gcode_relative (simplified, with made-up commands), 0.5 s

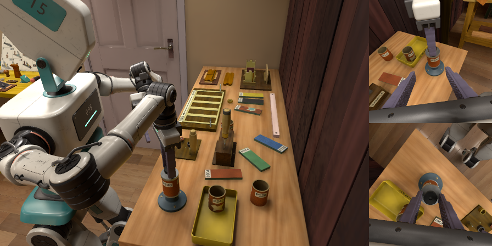R 423 -122 147, 0 0 -100, -41 91 0, 41. L 379 1 186, 33 -67 -67, -90 -44 0, 76. Base. Camera 538 -739 705, -8 84 -53, 100 7 -4

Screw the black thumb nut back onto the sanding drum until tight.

T1 G91 G1 X0.2 Y0.2 Z0.0 A0.1 B0.3 C12.9 S29.4
